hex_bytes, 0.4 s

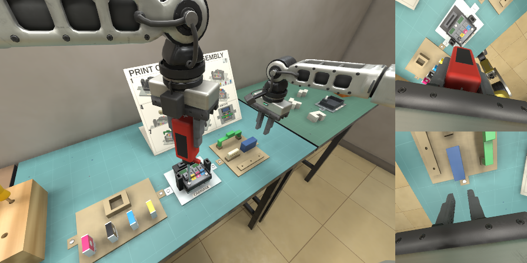R 230 372 455, 1 100 0, -54 0 84, 25. L -23 233 256, 0 100 -1, 88 -1 -47, 42. Base. Camera 452, 0 65 76, 100 0 0

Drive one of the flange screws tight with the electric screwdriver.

800800800800800800C557FB7FA83D800800800B6A800800800
